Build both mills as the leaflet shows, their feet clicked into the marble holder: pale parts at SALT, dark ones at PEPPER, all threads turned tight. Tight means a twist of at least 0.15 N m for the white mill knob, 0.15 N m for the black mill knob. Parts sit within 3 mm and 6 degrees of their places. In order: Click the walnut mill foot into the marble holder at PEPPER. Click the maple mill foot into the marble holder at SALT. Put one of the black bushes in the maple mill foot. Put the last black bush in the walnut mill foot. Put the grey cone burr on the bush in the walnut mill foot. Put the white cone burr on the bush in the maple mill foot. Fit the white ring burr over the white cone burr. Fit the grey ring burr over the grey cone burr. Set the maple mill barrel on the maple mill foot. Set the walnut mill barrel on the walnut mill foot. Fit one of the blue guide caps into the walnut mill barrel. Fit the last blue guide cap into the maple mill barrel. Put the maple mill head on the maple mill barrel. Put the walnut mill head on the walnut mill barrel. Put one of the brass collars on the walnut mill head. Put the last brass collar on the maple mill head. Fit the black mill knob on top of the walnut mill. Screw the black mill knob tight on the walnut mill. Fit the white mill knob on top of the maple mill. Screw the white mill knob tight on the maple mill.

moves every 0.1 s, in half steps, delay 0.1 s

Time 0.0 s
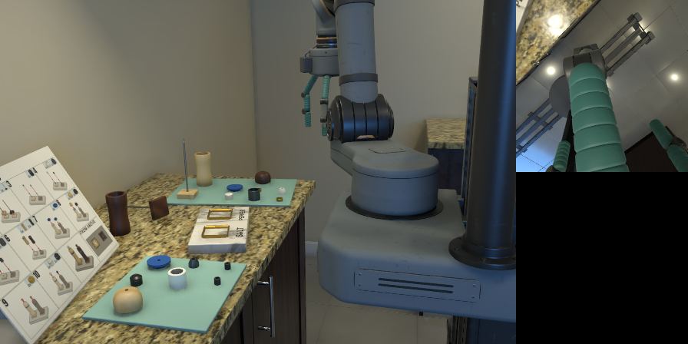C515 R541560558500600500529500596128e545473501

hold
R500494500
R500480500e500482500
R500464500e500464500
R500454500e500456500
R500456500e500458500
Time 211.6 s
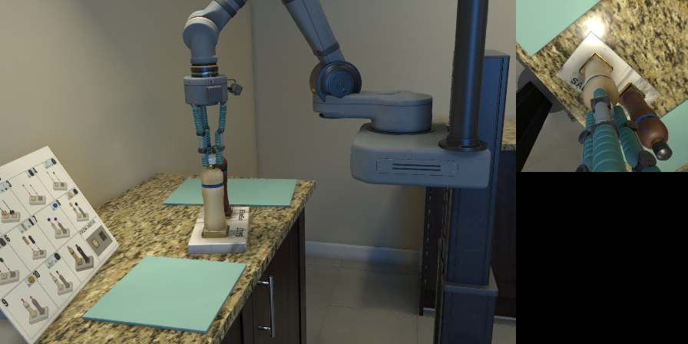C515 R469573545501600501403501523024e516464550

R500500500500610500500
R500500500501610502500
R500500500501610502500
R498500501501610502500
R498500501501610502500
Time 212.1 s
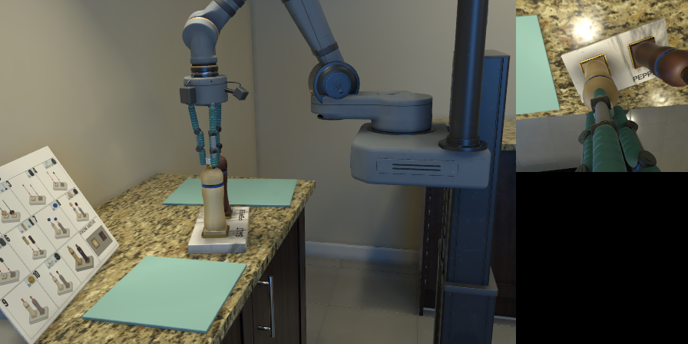C515 R469573545501600500471500596024e515464548

R498500501501610502500
R498500501501610502500
R498500501503610501500
R498500501503610501500
R500500500503610501500
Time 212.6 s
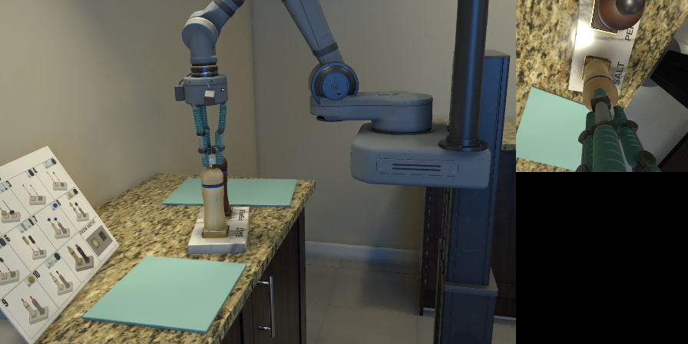C515 R469573545501600499567500574024e515464544

R501500502503610501500
R499500503503610501500
R501500502503610501500
R501500502504610500500
R501500502504610500500
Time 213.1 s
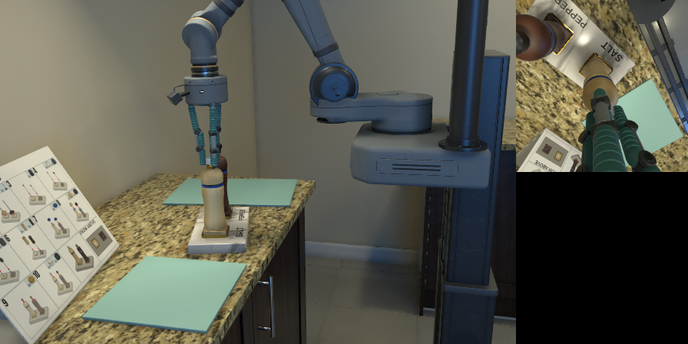C515 R469573545500600499598499480024e515463541

R501500502504612500500
R501500502503604498511
R501500502503564498500
hold
R500500500503502501500
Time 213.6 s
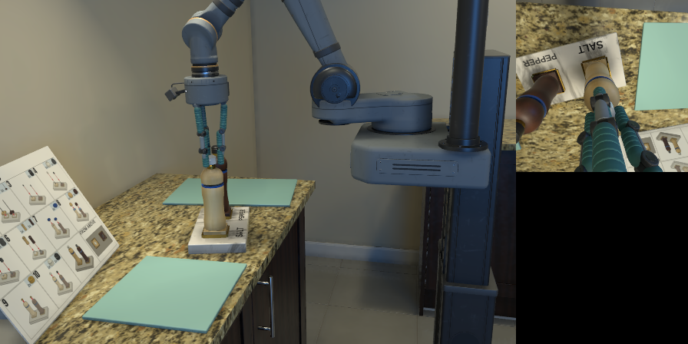C515 R469573545501600499545499411032e515464537

R499500498501492502500
R500500500500454500500
R500500500499412498500
R500500500499394498500
R500500500499390498500
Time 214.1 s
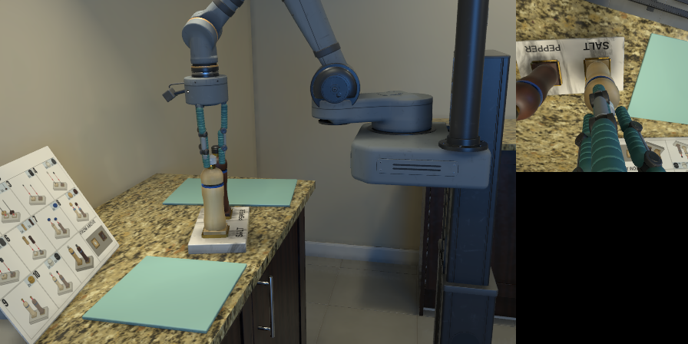C515 R469573545501600500571500430035e515464538

R500500500500390500500
R500500500500390500500
R500500500499390498500
R500500500497390499500
R500500500497390499500
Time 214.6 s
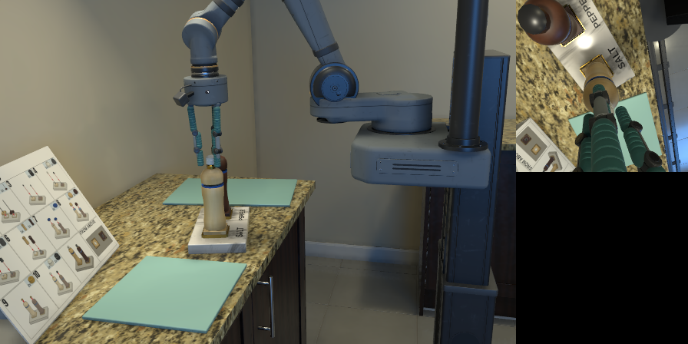C515 R469573545501600501597499525035e515463541

R500500500499390498500
R500500500499390498500
R500500500499390498500
R500500500499390498500
R500500500499390498500
